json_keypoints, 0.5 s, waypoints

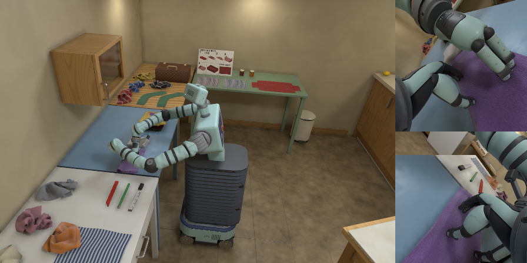R 532 148 19, 0 4 -100, -2 100 4, 54, tips 13 6 105, 18 72 106, 3 73 106. L 612 150 20, 0 -4 -100, -2 100 -4, 53, tips 13 -6 104, 18 -72 105, 4 -72 105. Base. Camera 13 1626 1227, 6 -84 -54, -99 -10 5
{"right": {"points": [532.2, 143.9, 138.7, 533.1, 111.5, 17.4, 531.8, 185.5, 20.3], "thumb": [12.7, 5.8, 104.5], "index": [17.8, 72.1, 105.6], "middle": [3.1, 72.9, 105.6]}, "left": {"points": [612.1, 154.3, 140.2, 611.1, 186.6, 19.0, 612.6, 113.4, 21.6], "thumb": [12.8, -6.3, 104.2], "index": [17.5, -72.2, 105.1], "middle": [3.5, -72.3, 105.3]}, "base": [0.0, 0.0, 0.000]}

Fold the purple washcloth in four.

{"right": {"points": [532.1, 143.8, 134.1, 533.0, 111.5, 12.8, 531.8, 185.4, 15.6], "thumb": [12.6, 6.0, 104.5], "index": [17.7, 73.1, 104.6], "middle": [4.0, 72.8, 104.6]}, "left": {"points": [612.1, 154.3, 137.2, 611.1, 186.7, 15.9, 612.6, 113.1, 18.6], "thumb": [12.9, -6.2, 104.1], "index": [17.5, -73.1, 105.0], "middle": [3.5, -72.5, 105.3]}, "base": [-0.2, 0.1, 0.000]}
